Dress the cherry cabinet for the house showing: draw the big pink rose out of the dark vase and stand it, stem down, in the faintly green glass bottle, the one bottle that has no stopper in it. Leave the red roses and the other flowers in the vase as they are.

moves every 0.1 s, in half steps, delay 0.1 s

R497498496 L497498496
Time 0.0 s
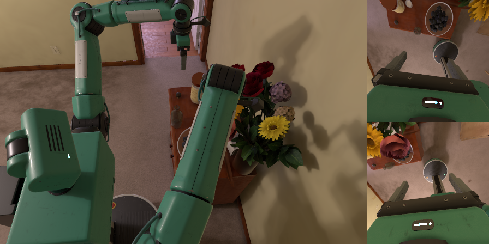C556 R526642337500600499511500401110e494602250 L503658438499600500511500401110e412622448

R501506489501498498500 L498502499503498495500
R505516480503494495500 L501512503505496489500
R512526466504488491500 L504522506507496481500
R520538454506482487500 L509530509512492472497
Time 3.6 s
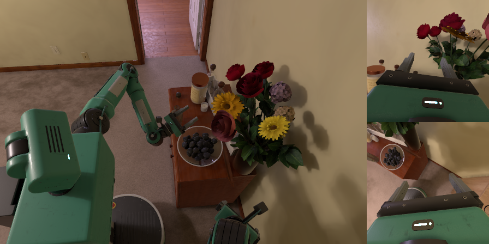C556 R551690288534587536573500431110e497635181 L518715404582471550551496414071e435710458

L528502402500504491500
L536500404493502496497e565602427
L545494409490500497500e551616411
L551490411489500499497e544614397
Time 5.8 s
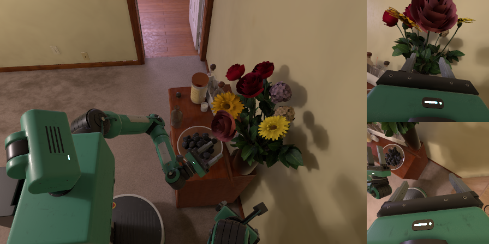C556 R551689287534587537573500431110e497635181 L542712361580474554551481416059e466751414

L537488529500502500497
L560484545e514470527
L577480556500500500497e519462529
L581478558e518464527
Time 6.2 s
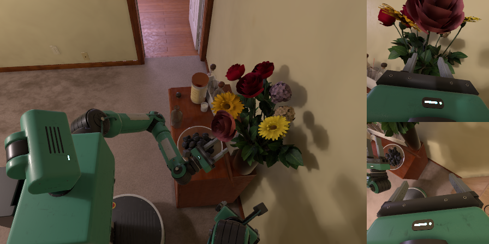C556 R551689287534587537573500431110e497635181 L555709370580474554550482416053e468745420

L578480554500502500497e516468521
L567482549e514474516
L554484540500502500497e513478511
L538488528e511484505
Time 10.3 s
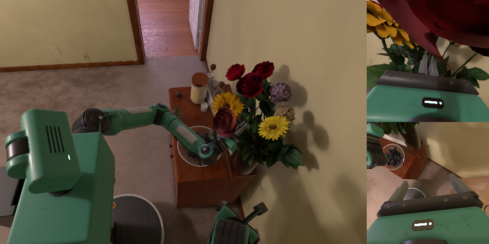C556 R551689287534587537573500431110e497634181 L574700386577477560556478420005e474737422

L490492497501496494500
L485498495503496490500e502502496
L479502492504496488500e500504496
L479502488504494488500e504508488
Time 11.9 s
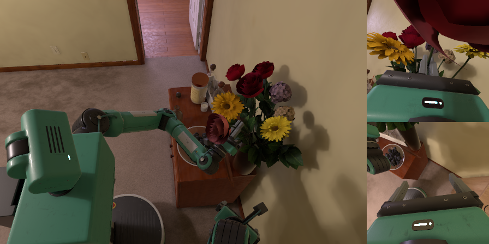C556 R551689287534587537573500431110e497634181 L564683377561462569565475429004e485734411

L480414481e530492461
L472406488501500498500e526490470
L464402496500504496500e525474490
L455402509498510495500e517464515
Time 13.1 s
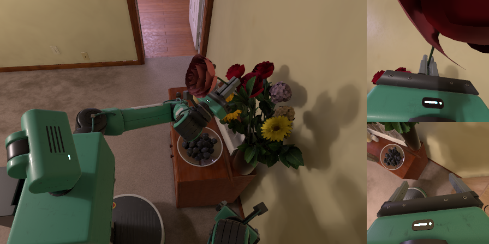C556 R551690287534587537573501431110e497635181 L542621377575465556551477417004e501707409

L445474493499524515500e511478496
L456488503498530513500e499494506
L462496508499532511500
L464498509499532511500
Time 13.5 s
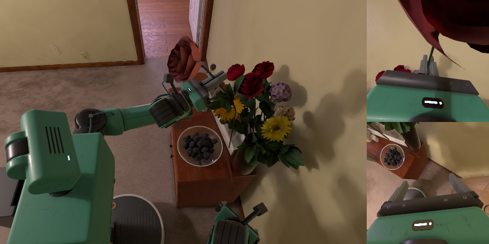C556 R550689287534587537573500431110e497635181 L533618376587472541537481409004e502704409

L462496508499532511500
L462496506499534511500e488496523
L462498508499534511500e486496529
L463500520499534511500
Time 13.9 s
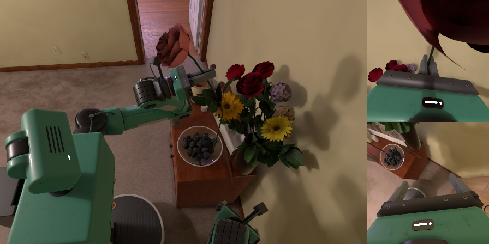C556 R551689287534587537573500431110e497635181 L525617378597481515511483402004e500703413

L468502533499532511500
L472504551499522506500e472526535
L475508568500510500500e454534548
L478510585501506498500e449546544
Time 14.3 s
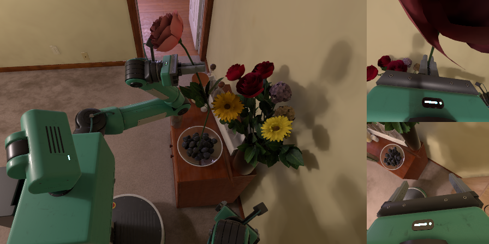C556 R551689287534587537573500431110e497635181 L519619389599485498495482402004e494708421

L482510596500506500500e455552533
L483512601500506500500e457550523
L484512599500506500500e462546519
L484514599498506499500e464540514
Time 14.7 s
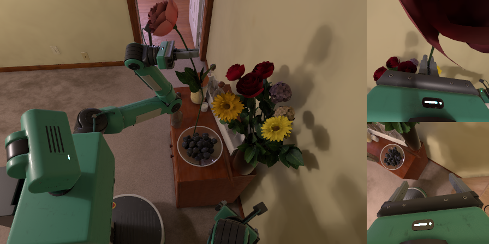C556 R550689288534587537573500431110e497635181 L516621408599485493490483402004e485718427

L483516598498506499500e470534512
L477518596501506498500e470528512
L472522593501504498500e472524511
L465528588499504497500e474524507
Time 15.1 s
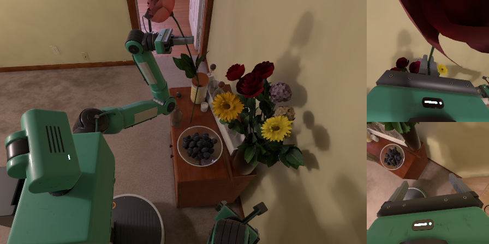C556 R551689288534587537573500431110e497635181 L511626433598484487485483403004e478724430

L461534583499504497500e475526505
L456538581501504498500e475522505
L452542579501504498500e454530515
L452542579499504497500e440534522
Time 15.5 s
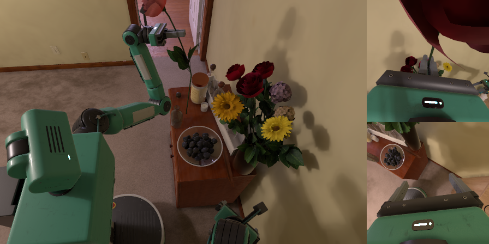C556 R551689288534587537573500431110e497635181 L502635451597482484481483403004e470730432

L450542578499504497500
L450542578501504498500e452522516
L455540574501504498500e443522521
L461532561501502498500e459512515
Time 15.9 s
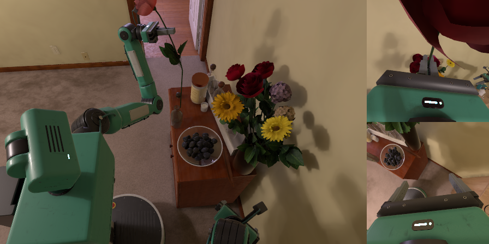C556 R551689288534587537573500431110e497635181 L491645469596480480477484404004e458735437

L471522541e481504506
L485510517500500500500e492502503
hold
L499496497
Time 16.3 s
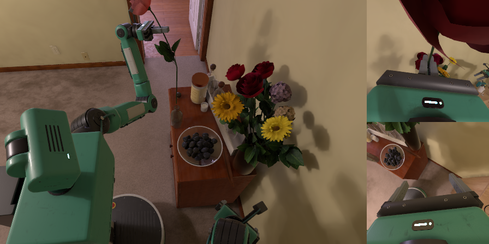C556 R550689288534587536573500431110e497635181 L488648475596479480476484404004e455735438

hold
L496498498
L492506498499500497500e494510495
L489518499e485522490
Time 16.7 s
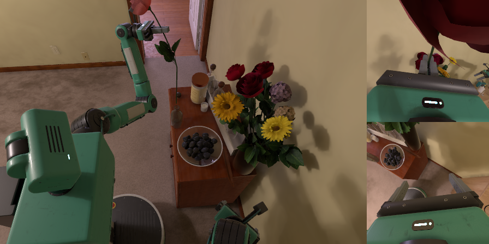C556 R551689288534587536573500431110e497635181 L487648476596479480476484404004e455736438

L484528501500502496500e476532486
L481536502500502496500e481534479
L484542501500500496500
L491546500
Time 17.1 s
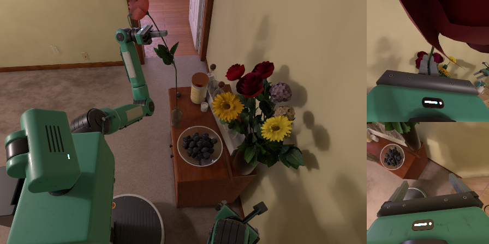C556 R550689288534587536573500431110e497635181 L484656477595476480475484404004e451743434

L493552501
L488558501498500499500e479540470
L484568505497500496500e465550463
L480574508496500494500e476546459
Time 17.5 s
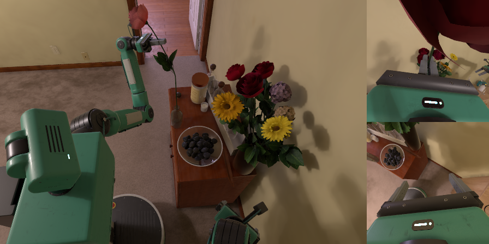C556 R551689288534587536573500431110e497635181 L482671478594474480475483405004e447752427

L478578509496500494500
L480576508496500494500
L481570506496500494500e488530461
L481566506496500494500e466532465
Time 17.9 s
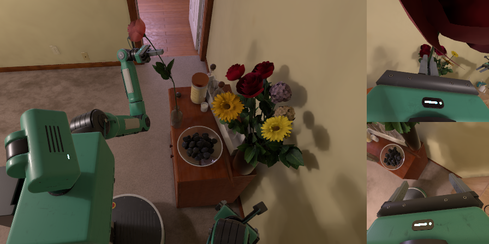C556 R551689288534587536573500431110e497635181 L478688480593468481474482405004e444760417

L480562508496500494500e468528471
L480560508496500494500e486520473
L483556507496500494500e497514474
L486554506496500494500e498512477
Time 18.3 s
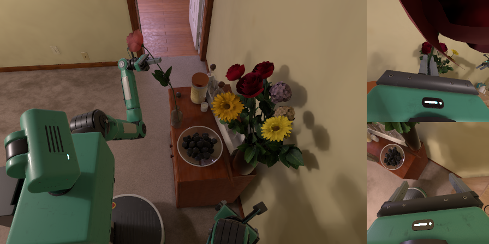C556 R550689288534587536573500431110e497635181 L474700482591463482474481406004e440764411

L489544504496500494500e497510483
L490530502e499508488
L493512501e500502496
hold
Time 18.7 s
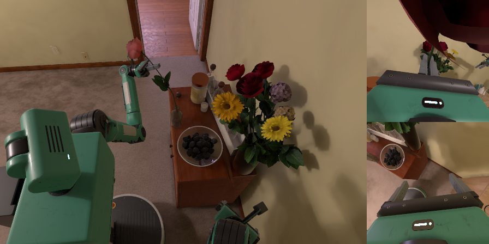C556 R551689288534587536573500431110e497635181 L472709483590459483473479406004e440766408

hold
L499498497
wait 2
L497496496
L498496495
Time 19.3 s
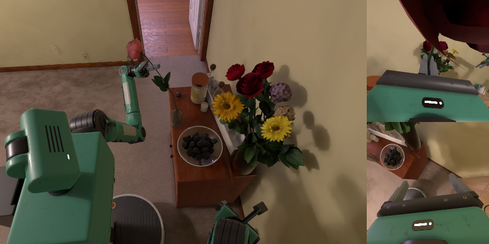C556 R551689288534587536573500431110e497635181 L472709483590460483473479406004e439766408

hold
hold
hold
L498498499499500497535
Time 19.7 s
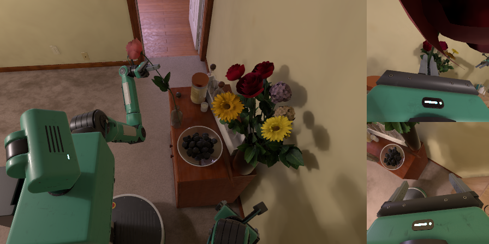C556 R551689288534587536573500431110e497635181 L472709483590460483473479406004e440766408

hold
hold
hold
hold
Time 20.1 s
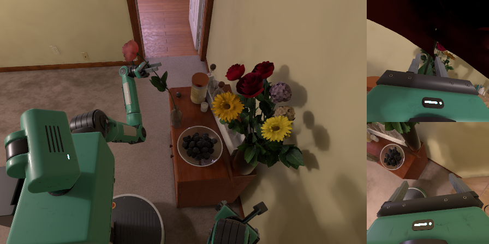C556 R551689288534587536573500431110e497635181 L472709483589459483473479406039e440766408

hold
L492502498e484504501
L483510498e461512498
L469522500502500501508e453512495
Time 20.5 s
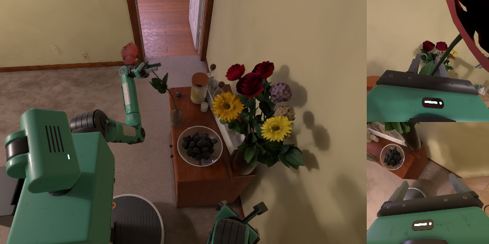C556 R551690288534587536573500431110e497635181 L471711483590459483473479406039e436767407

L456534503
L447542503500500500513e454510493
L443546503e435514492
L435546506500500500505e431510495
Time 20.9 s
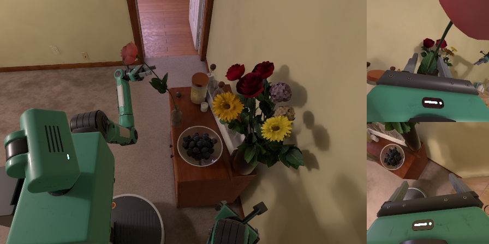C556 R551690288534587536573500431110e497635181 L458721484590459483473479406058e424770406

L428548507e421504497
L425548507500500500505e421500497
L424550509e418496499
L434544507500500500503e424492500
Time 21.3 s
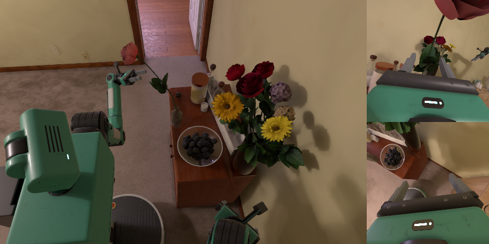C556 R550689288534587537573500431110e497635181 L444731486590459483473479406063e406770405

L448532506e436490499
L468518502e457492501
L487506500e482498500
Le496500500
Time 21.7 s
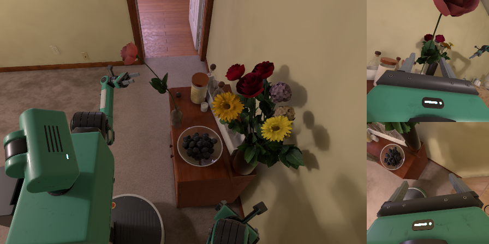C556 R550689288534587536573500431110e497635181 L436736487590459483473479406066e397769405

L499498497
hold
hold
hold
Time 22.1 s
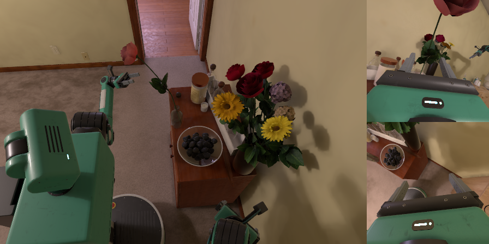C556 R550689288534587536573500431110e497635181 L436736487590459483473479406066e396769405

hold
hold
hold
hold
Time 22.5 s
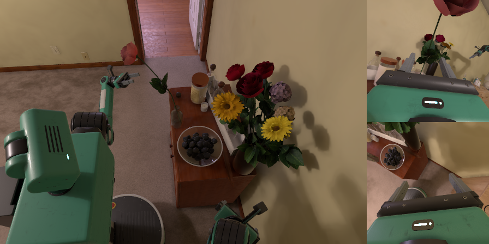C556 R551689288534587536573500431110e497635181 L437736487590459483473479406066e396769405

hold
hold
hold
hold
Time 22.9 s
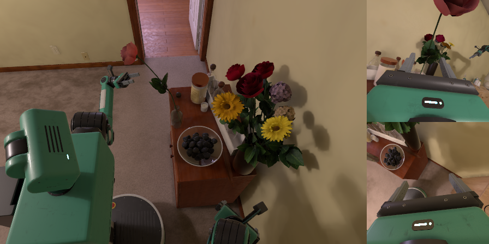C556 R551689288534587536573500431110e497635181 L437736487590459483473479406066e396769405

done
